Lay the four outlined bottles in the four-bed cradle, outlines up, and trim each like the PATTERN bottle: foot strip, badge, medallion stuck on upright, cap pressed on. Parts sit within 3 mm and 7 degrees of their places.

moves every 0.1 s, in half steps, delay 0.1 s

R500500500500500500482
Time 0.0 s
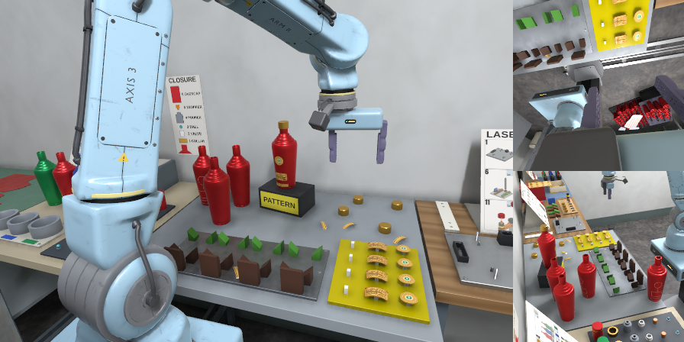C520 R538552393500600501595500469072e473470354

R493508511500506500500
R486522530500516500500
R474538556500528500500
R464552577500540500500
R453564591500548500500
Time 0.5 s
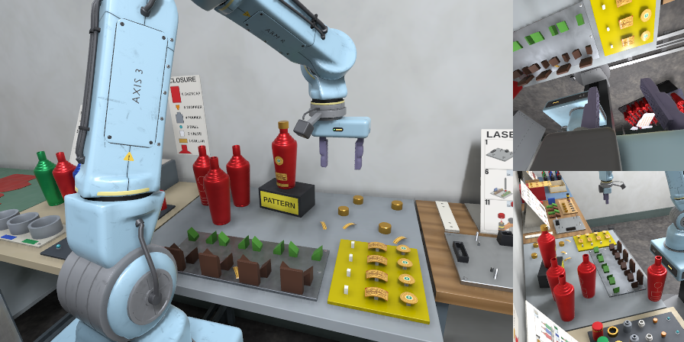C520 R534558402500600501589500454054e473471358

R450570598500554500500
R441576589500558500500
R428580574500560500500
R413582543500560500500
R403584514500560500500
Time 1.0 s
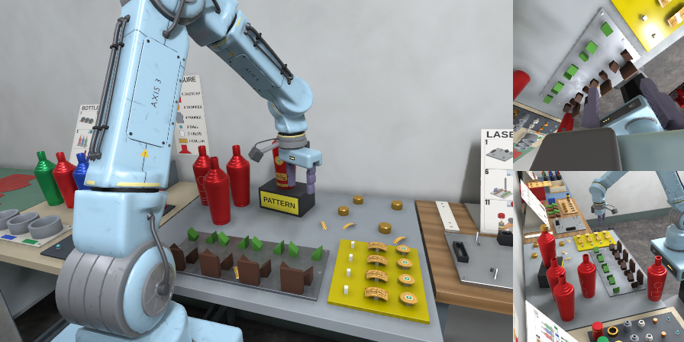C520 R517579424500600500553500415054e471478377

R399582490500558500500
R395582479500556500500
R400576476500552500500
R410568477500548500500
R433560483500536500500
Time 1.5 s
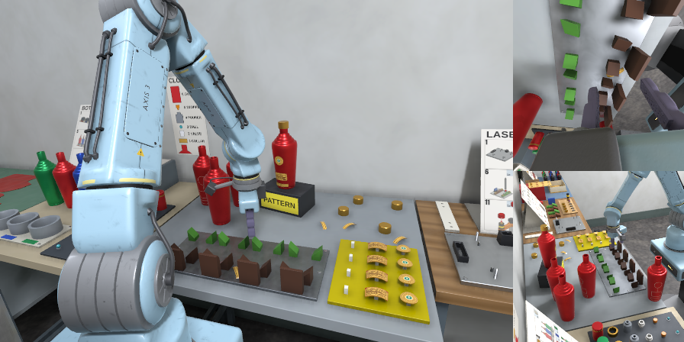C520 R487603420500600500498500400054e457483388

R461552491500520500500
R485534495
R496514498
R500500500500500500500
hold
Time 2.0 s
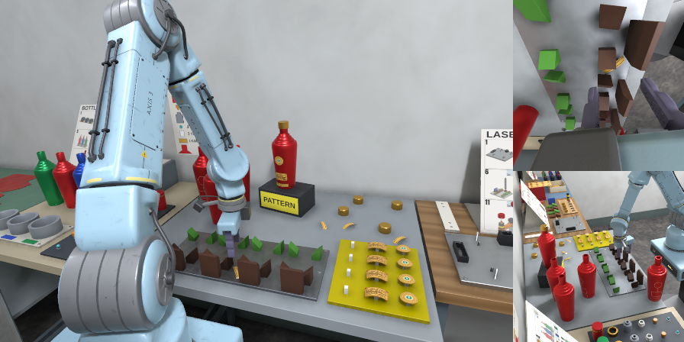C520 R482611419500600500489500401054e457486393

R500500500
R499510498501500502500
R499524498
R499536498
R499544498
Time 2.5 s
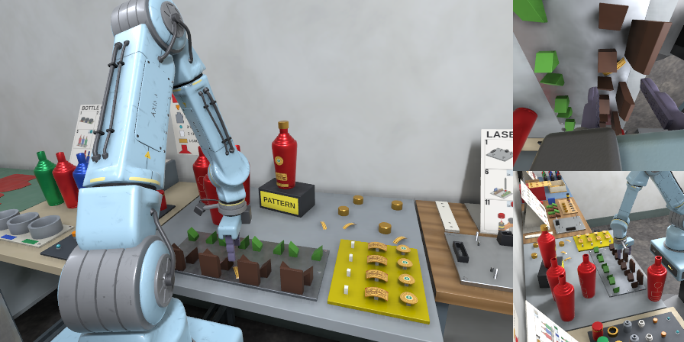C520 R482614418500600500489500401054e459487395

R500546500
R500544500
R500538500
R500530500
R499524498
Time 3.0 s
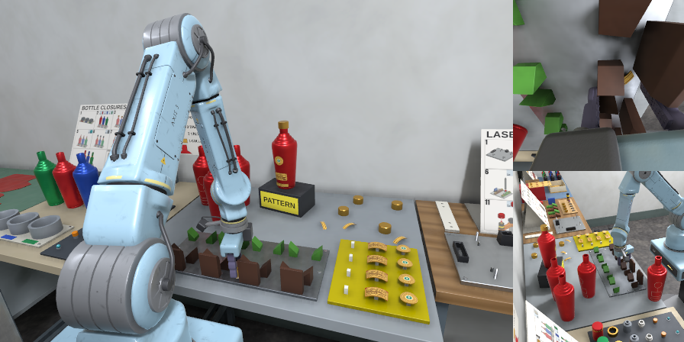C520 R482626418500600500489500401054e469496403

R498520497
R499512498
R501510497500500500490
R501510497500500500489
hold
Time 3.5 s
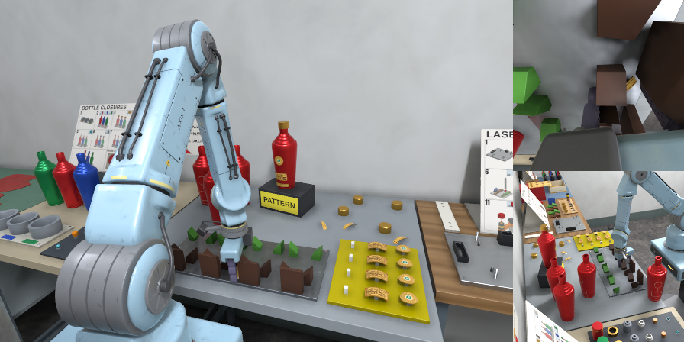C520 R482628418500600500489500401047e471497404

hold
R500510500499500503494
hold
R500506500500500500500
R500490500
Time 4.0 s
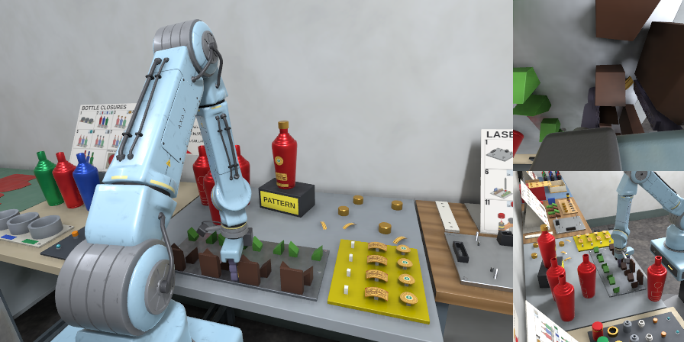C520 R482628418500600500489500401046e471497404

R500470500
R502454499
R499448498
R500450500
R500450500
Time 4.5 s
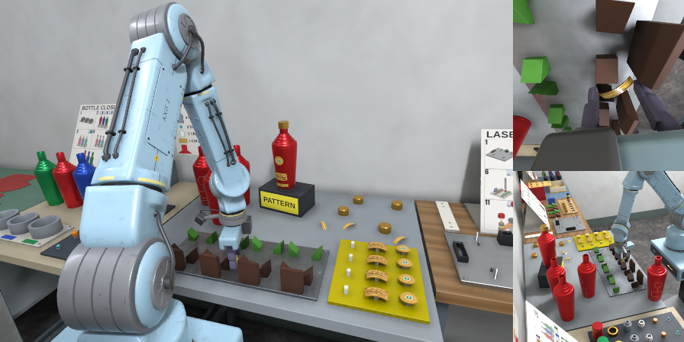C520 R482617418500600500489500401046e462489397

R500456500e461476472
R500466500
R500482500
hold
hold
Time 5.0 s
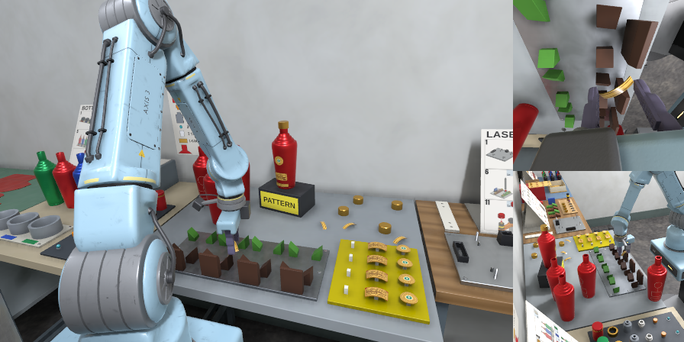C520 R482609418500600500489500401046e456485392

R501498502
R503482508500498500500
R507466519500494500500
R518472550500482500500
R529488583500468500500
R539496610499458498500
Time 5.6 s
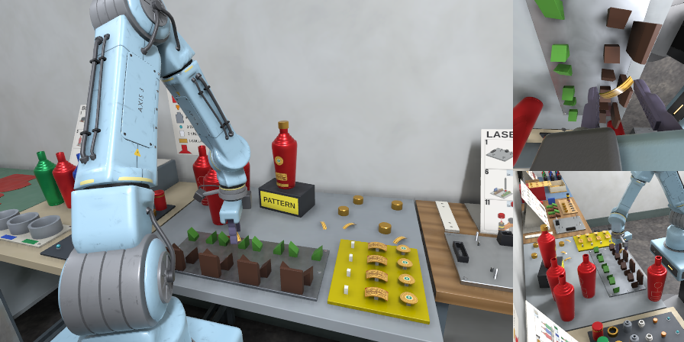C520 R484604426500600500499500400046e455486393

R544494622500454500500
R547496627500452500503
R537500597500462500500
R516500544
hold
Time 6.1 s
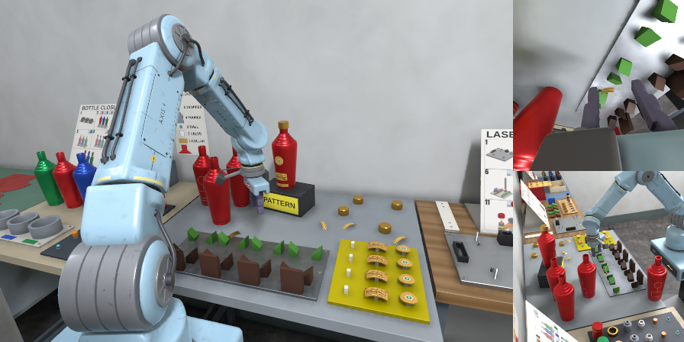C520 R495603454500600499537499407043e461497405

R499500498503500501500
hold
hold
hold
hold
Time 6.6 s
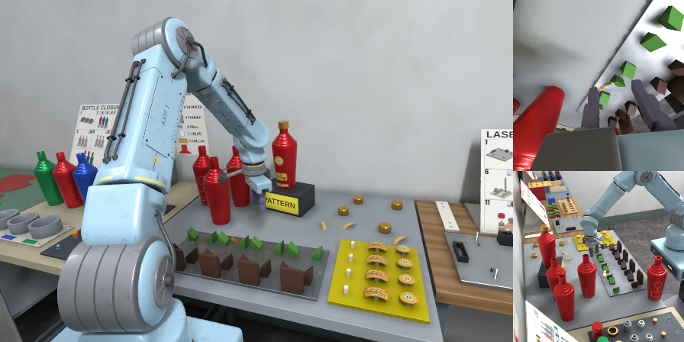C520 R495603455500600500537500407043e461496405

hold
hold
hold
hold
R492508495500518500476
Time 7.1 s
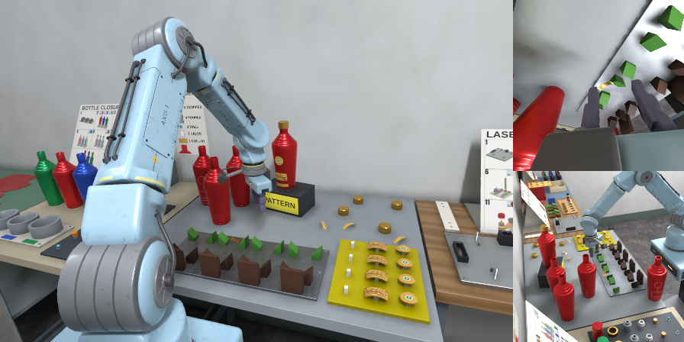C520 R495603454500600500537500407043e461496405

R485516491500540500500
R475522487500554500500
R473528484500564500500
R470530483499568498500
R472528485499568498500
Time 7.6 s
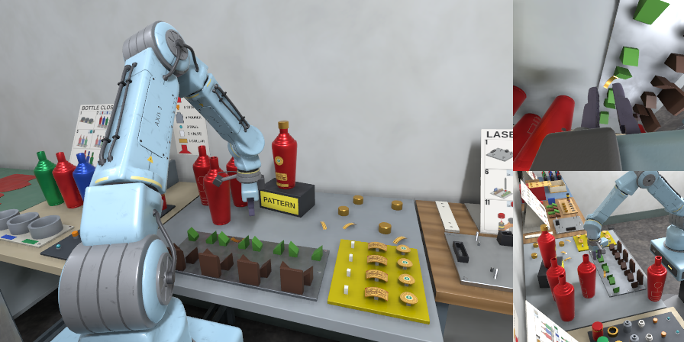C520 R490608452499600500499500400019e455498407

R470528483500568500500
R473528484500564500500
R481532488500548500500
R489536493500528500500
R496524498
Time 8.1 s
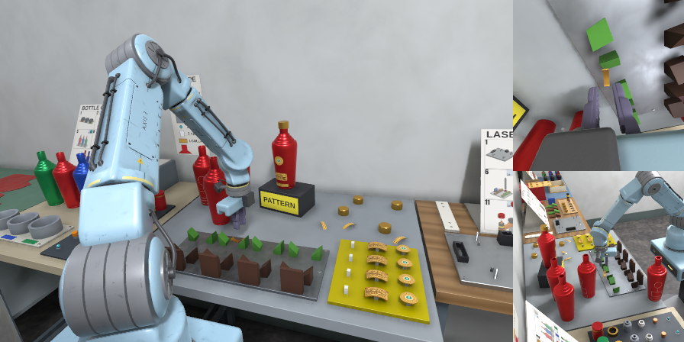C520 R483617447500600500441500419019e445504412

R499508498500502500500
hold
hold
R495518503
R492536505
